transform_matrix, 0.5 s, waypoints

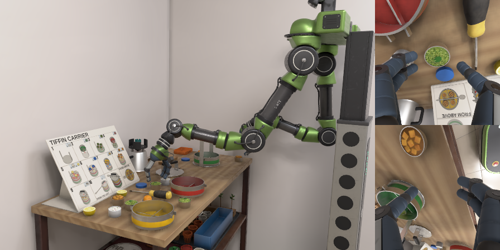R 468 -116 913, 25 7 -97, -95 19 -23, 65, tips 0 -42 145, 12 41 147, -12 40 146. L 618 486 882, 18 -5 -98, 26 97 0, 65, tips 0 42 145, 12 -41 146, -12 -41 147. Base. Camera -259 1615 1342, 53 -83 -15, -84 -54 2
right matrix: -0.171 -0.953 0.249 0.468 -0.979 0.193 0.067 -0.116 -0.112 -0.232 -0.966 0.913; gripper: 0.065; thumb: 0.000 -0.042 0.145; index: 0.012 0.041 0.147; middle: -0.012 0.040 0.146
left matrix: -0.948 0.262 0.182 0.618 0.258 0.965 -0.049 0.486 -0.189 0.000 -0.982 0.882; gripper: 0.065; thumb: 0.000 0.042 0.145; index: 0.012 -0.041 0.146; middle: -0.012 -0.041 0.147
base: 0.000 0.000 0.000

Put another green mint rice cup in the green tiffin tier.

right matrix: -0.171 -0.953 0.249 0.469 -0.979 0.193 0.067 -0.116 -0.112 -0.232 -0.966 0.913; gripper: 0.066; middle: -0.012 0.041 0.146
left matrix: -0.948 0.261 0.184 0.617 0.257 0.965 -0.049 0.486 -0.190 0.001 -0.982 0.853; gripper: 0.066
